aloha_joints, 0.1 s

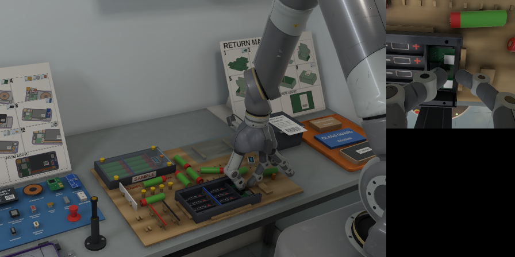R joints -6 33 -16 120 11 34 55, 511 -62 44, 0 1 -100, 3 -100 -1, 10, tips 0 -17 174, 30 123 158, 0 17 178, -30 124 157. Torso joints 756. Camera -261 594 720, 75 -47 -47, -49 -87 7
[-0.106, 0.577, -0.286, 2.100, 0.195, 0.588, 0.951, 0.07, 0.000, -0.017, 0.174, 0.030, 0.123, 0.158, 0.000, 0.017, 0.178, -0.030, 0.124, 0.157, 0.756]

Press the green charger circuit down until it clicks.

[-0.104, 0.610, -0.282, 2.093, 0.208, 0.559, 0.958, 0.09, 0.000, -0.021, 0.176, 0.030, 0.125, 0.157, 0.000, 0.017, 0.178, -0.030, 0.125, 0.158, 0.755]
